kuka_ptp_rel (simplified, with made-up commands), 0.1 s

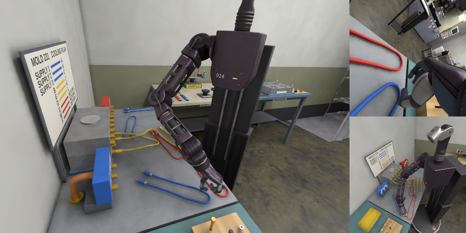R joints 42 18 -88 83 70 -39 -66, 356 96 36, 25 12 -96, -46 89 0, 15, tips 14 20 91, 14 59 92, 5 37 63, -8 34 55, -18 33 50. Torso joints 842. Base. Camera 821 202 572, -76 -48 -44, -57 82 7

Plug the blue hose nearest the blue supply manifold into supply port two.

PTP_REL {A1 2.35, A2 1.53, A3 -0.12, A4 2.43, A5 1.47, A6 -1.04, A7 1.01}
GRIP(15.6)
